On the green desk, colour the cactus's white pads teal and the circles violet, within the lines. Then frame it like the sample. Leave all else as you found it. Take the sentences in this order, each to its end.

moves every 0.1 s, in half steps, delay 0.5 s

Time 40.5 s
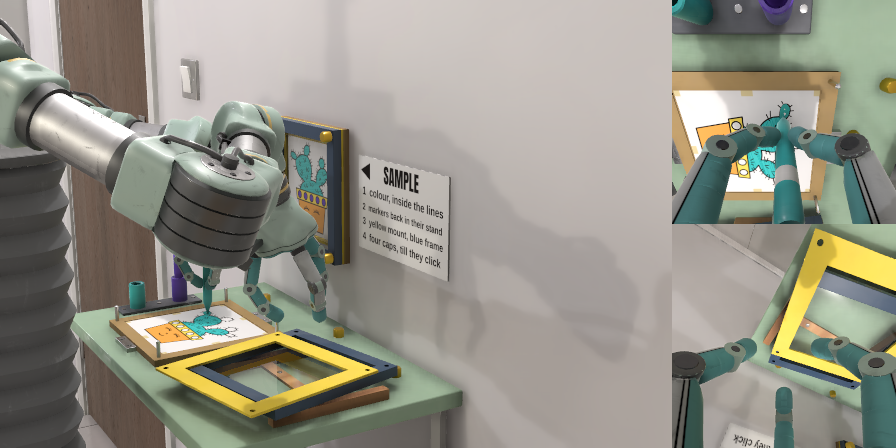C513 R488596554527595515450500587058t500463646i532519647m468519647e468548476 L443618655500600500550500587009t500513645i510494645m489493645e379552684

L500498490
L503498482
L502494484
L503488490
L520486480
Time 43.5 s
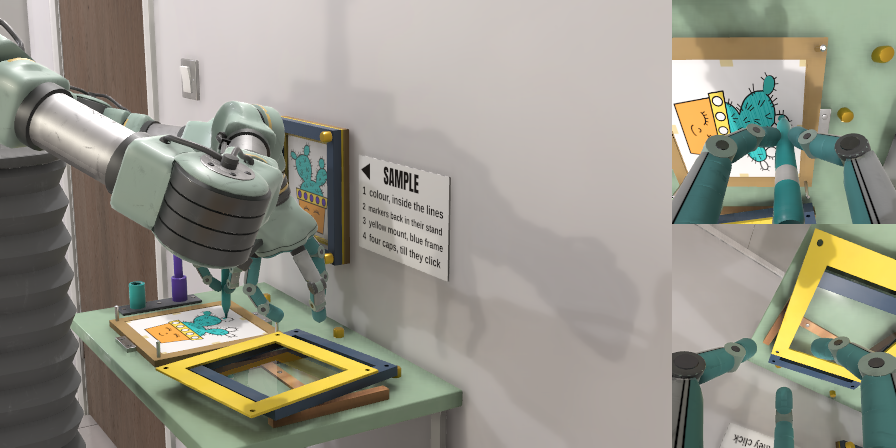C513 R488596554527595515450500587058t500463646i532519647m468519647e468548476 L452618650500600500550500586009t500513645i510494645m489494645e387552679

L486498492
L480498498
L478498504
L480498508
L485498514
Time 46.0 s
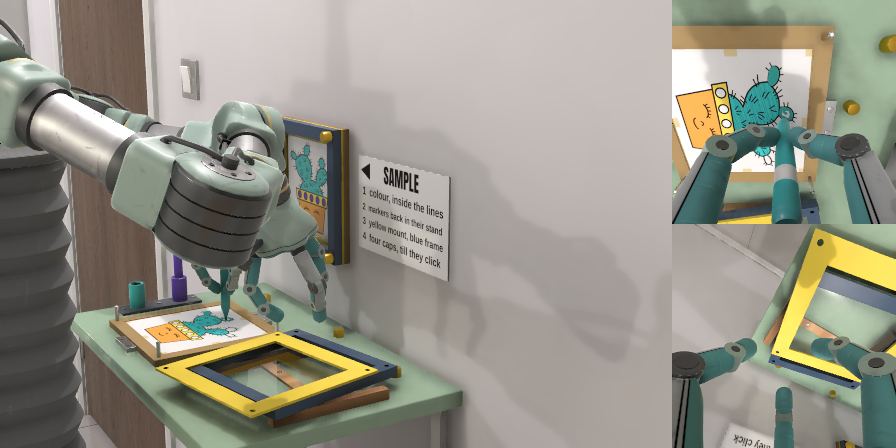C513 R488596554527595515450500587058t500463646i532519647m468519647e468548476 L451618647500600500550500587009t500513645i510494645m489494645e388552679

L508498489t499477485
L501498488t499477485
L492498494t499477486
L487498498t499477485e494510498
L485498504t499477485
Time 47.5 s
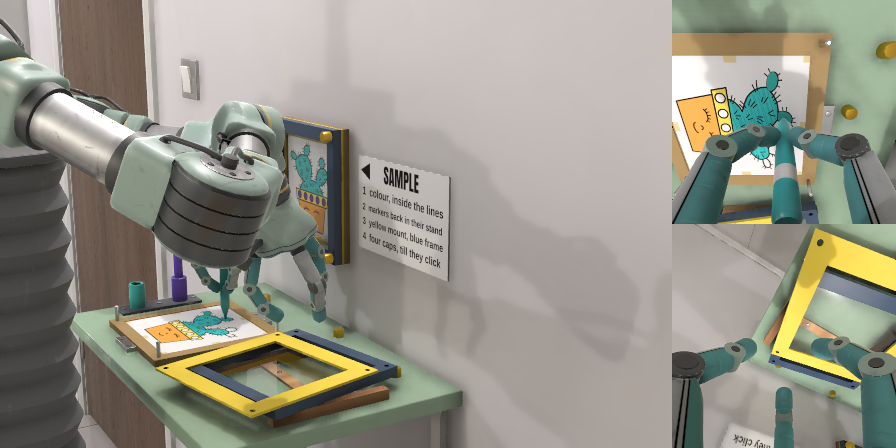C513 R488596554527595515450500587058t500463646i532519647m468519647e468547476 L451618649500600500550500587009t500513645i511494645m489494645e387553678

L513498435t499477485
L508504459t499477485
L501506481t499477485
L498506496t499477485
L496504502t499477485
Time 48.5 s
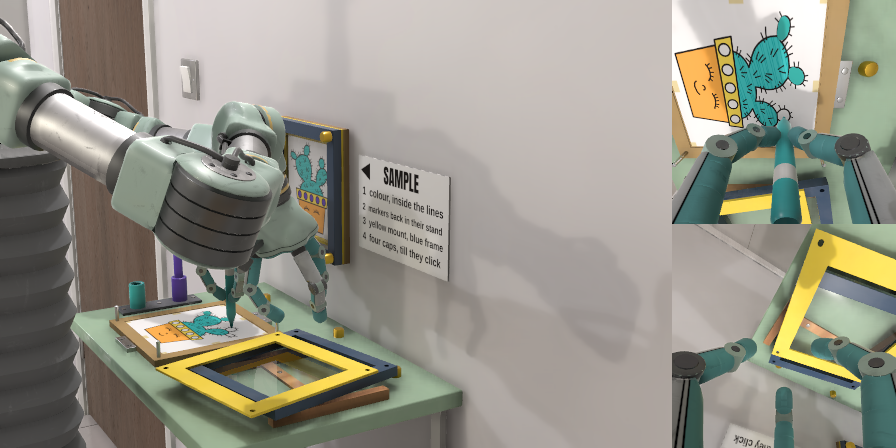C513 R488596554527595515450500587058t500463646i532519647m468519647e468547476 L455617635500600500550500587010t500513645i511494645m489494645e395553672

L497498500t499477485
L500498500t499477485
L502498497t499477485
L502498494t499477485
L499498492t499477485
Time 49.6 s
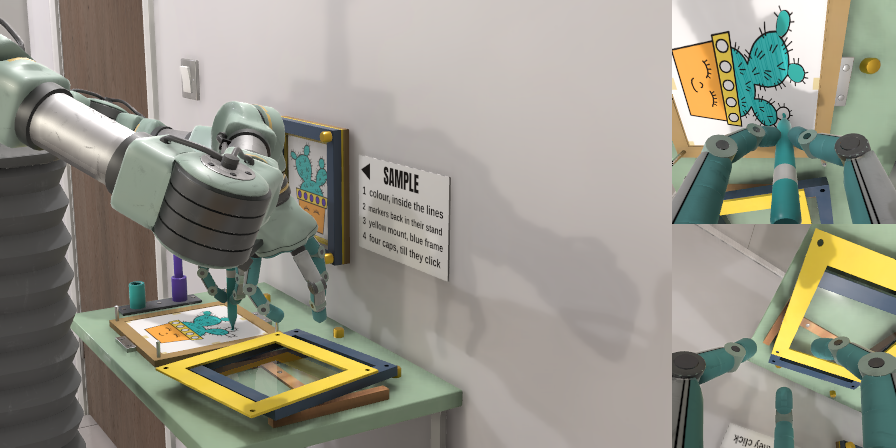C513 R488596554527595515450500587058t500463646i532519647m468519647e468547476 L455618634500600500550500587009t500513645i511494645m489494645e396553671

L494498515t499477486
L498498516t499477485
L502498514t499477485
L505498511t499477485
L508498506t499477485
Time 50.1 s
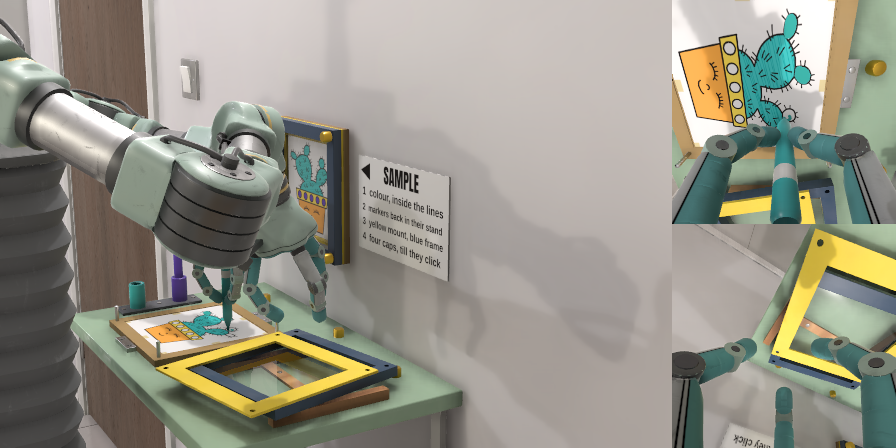C513 R488596554527595515450500587058t500463646i532519647m468519647e468547476 L453618634500600500550500587009t500513645i511494645m489494645e394553672

L509498501t499477485
L511496495t499477486
L510496490t499477486
L508498486t499477486
L502498487t499477485
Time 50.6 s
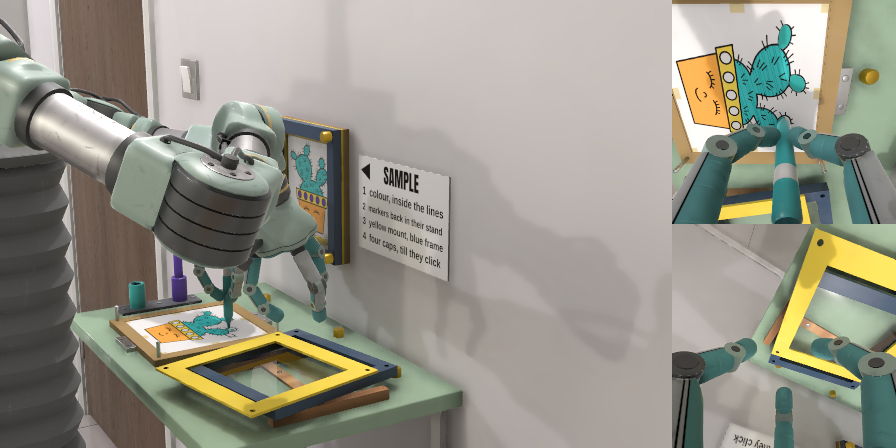C513 R488596554527595515450500587058t500463646i532519647m468519647e468547476 L454618637500600500550500587009t500513645i511494645m489494645e393553673

L494498488t499477485
L488498489t499477486
L483498493t499477486
L482498497t499477486
L484498501t499477485
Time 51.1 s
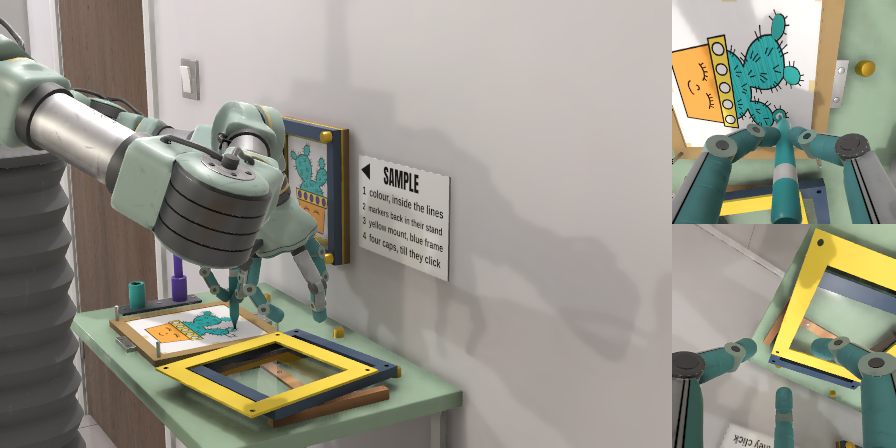C513 R488596554527595515450500587058t500463646i532519647m468519647e468547476 L456618636500600500550500586009t500513645i511494645m489494645e396553672

L488498506t499477485
L492498511t499477485
L494498515t499477486
L498498516t499477486
L504498515t499477485
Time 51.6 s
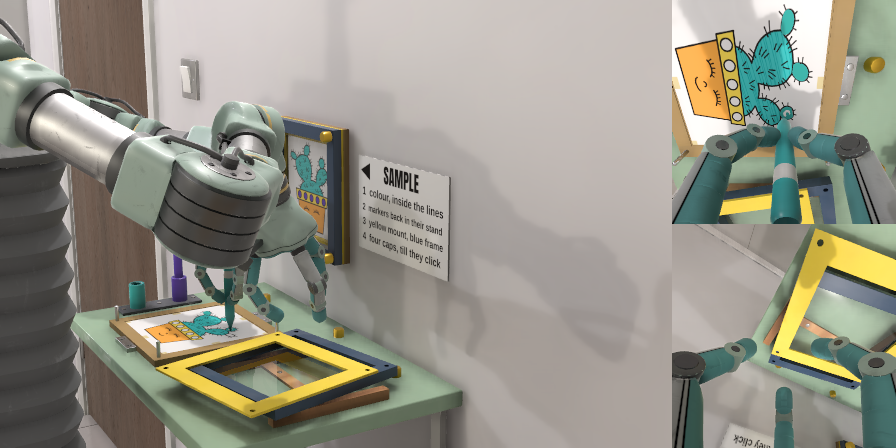C513 R488596554527595515450500587058t500463646i532519647m468519647e468547476 L454618634500600500550500587009t500513645i511494645m489494645e395553672

L510498507t499477485
L511498498t499477485
L510498490t499477486i476514483
L505498486t499477486
L497498488t499477485
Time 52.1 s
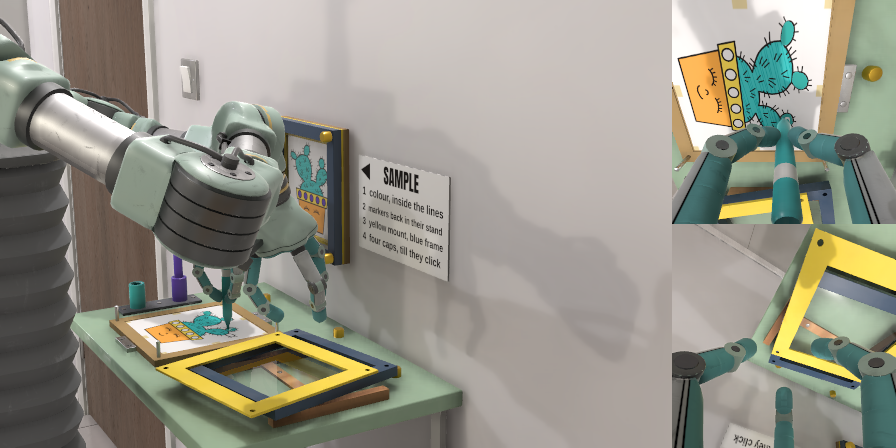C513 R488596554527595515450500587058t500463646i532519647m468519647e468547476 L453618636500600500550500586009t500513645i511494645m489494645e394553673

L489498492t499477485
L484498498t499477485
L485498504t499477485
L491498509t499477485
L497498510t499477485
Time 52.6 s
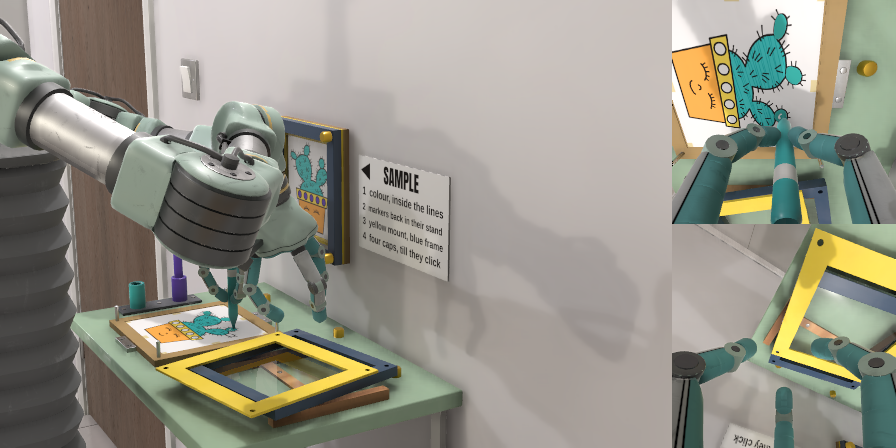C513 R488596554527595515450500587058t500463646i532519647m468519647e468547476 L456618635500600500550500587009t500513645i511494645m489494645e396553672

L500498510t499477485
L503498507t499477485
L503498500t499477485i475513482
L505498494t499477485
L500498493t499477485
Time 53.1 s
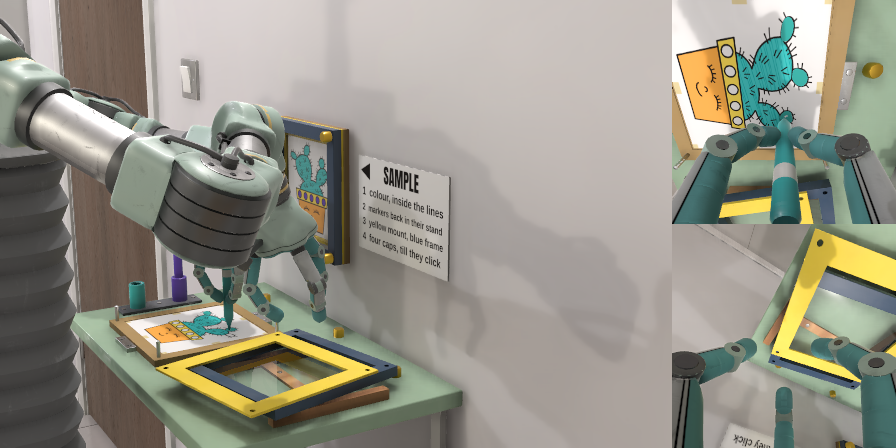C513 R488596554527595515450500587058t500463646i532519647m468519647e468547476 L454618635500600500550500586009t500513645i511494645m489494645e394553673

L496496495t499477485
L494492498t499477485
L495488496t499477485
L498488476t499477485
L500492453t499477485
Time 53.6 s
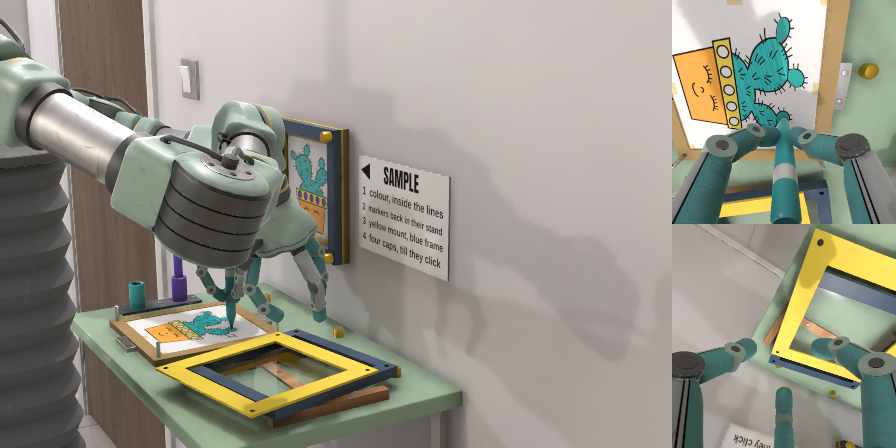C513 R488596554527595515450500587058t500463646i532519647m468519647e468547476 L455618635500600500550500587009t500513645i511494645m489494645e395553672

L500498453t499477485
L500504473t499477485
L497506493t499477485
Lt499477485
L496502502t499477485
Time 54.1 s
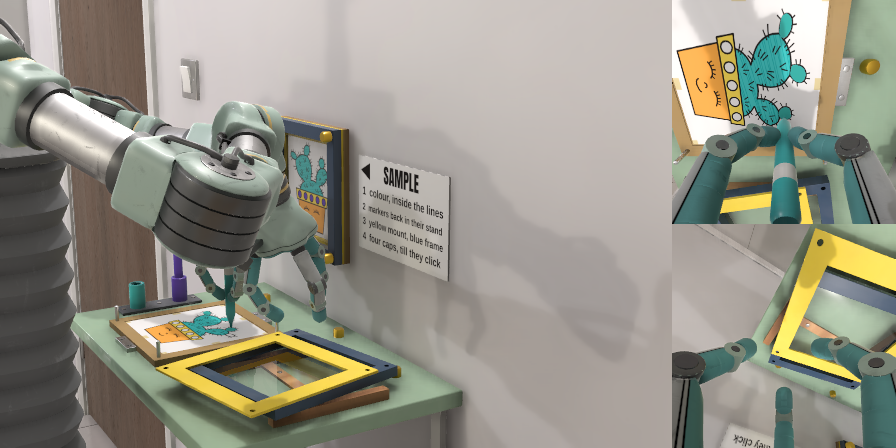C513 R488596554527595515450500587058t500463646i532519647m468519647e468547476 L455617633500600500550500587009t500513645i511494645m489494645e395552672

Lt499477485
Lt499477485
Lt499477485
Lt499477485
Lt499477485
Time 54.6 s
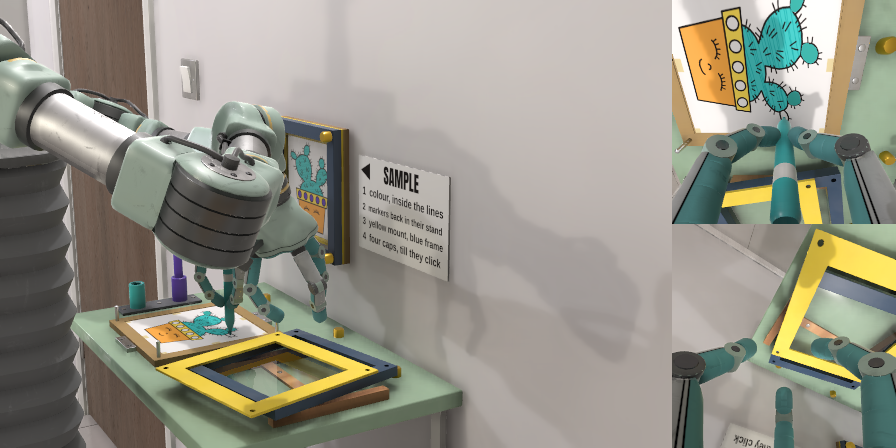C513 R488596554527595515450500587058t500463646i532519647m468519647e468547476 L455618628500600500550500586009t500513645i511494645m489494645e398553669

L493498503t499477485
L490498503t499477485
L488498506t499477485
L490498507t499477485
L493498507t499477485
L496498505t499477485
L499498504t499477485
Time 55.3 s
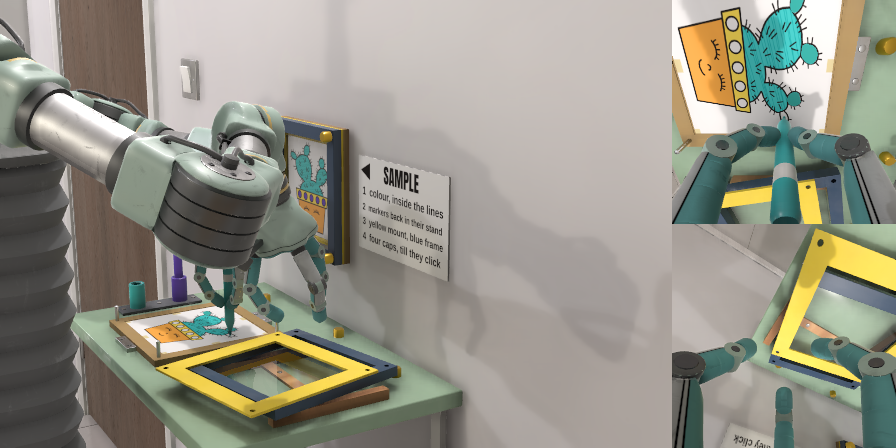C513 R488596554527595515450500587058t500463646i532519647m468519647e468547476 L455618628500600500550500587009t500513645i511494645m489494645e398553669

L500498503t499477485
L506496499t499477485
L510496493t499477485
L511498488t499477485
L509498487t499477485
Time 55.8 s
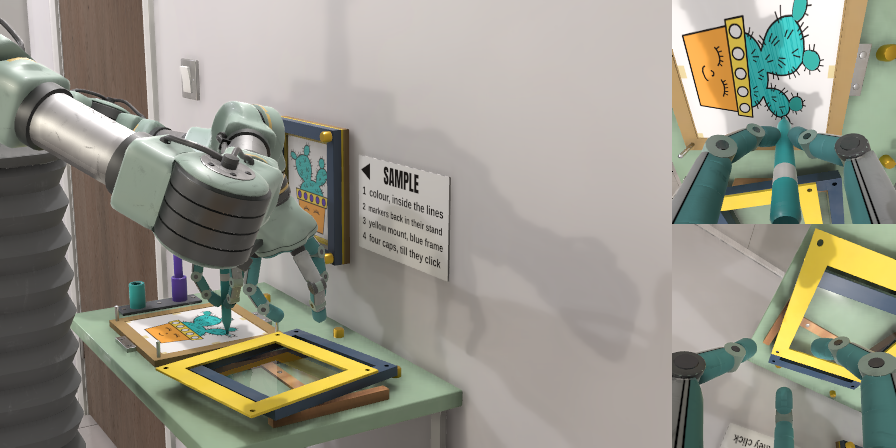C513 R488596554527595515450500587058t500463646i532519647m468519647e468547476 L454618629500600500550500586009t500513645i511494645m489494645e397553671

L503498490t499477485
L499498492t499477485
L494498495t499477485
L492498497t499477485
L490498500t499477485
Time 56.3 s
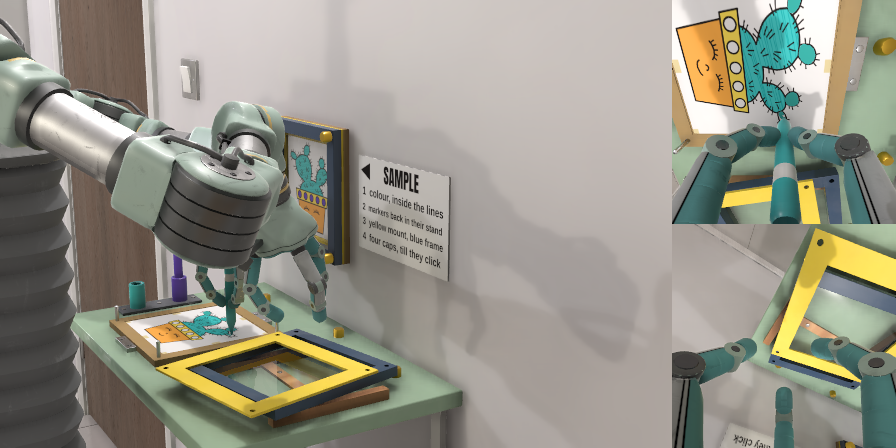C513 R488596554527595515450500587058t500463646i532519647m468519647e468547476 L456618628500600500550500586009t500513645i511494645m489494645e398553669

L489498505t499477486
L485498511t499477486e488508506
L484498515t499477485
L487498515t499477485
Lt499477485
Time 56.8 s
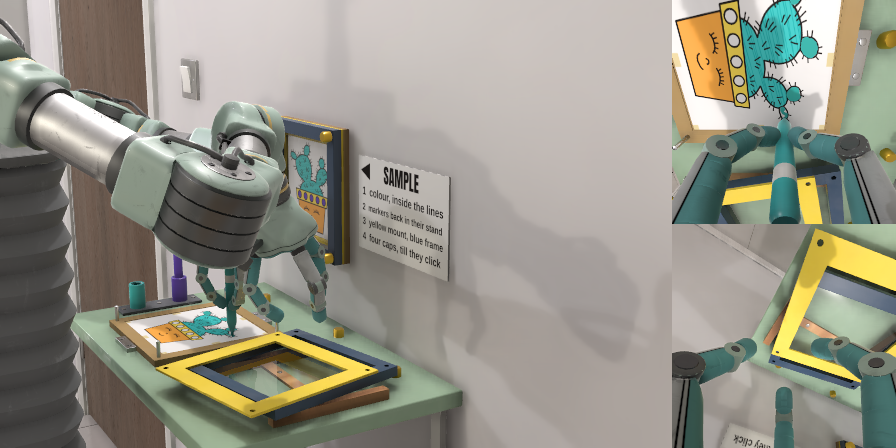C513 R488596554527595515450500587058t500463646i532519647m468519647e468547476 L456618627500600500550500587009t500513645i511494645m489494645e399553668

L498498506t499477485
L500498503t499477485
L503496502t499477486
L504498498t499477486
L509498491t499477485
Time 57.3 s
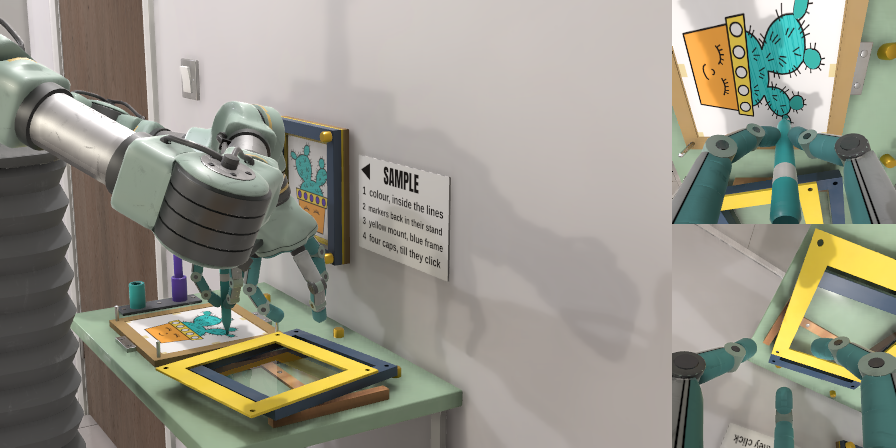C513 R488596554527595515450500587058t500463646i532519647m468519647e468547476 L453618629500600500550500587009t500513645i511494645m489494645e396554670

L511498485t499477485
L508498486t499477485
L501498491t499477486
Lt499477486
L493498500t499477486
